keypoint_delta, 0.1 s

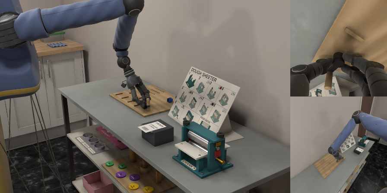R -29 763 1988, 41 89 -22, 48 -1 87, 19, tips 0 -23 176, 15 18 178, -15 17 177. Base. Camera 812, -1 34 94, 100 3 0

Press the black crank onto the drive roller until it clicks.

R505471491503503517489503492t500520493i500482493m500485494 B500500500
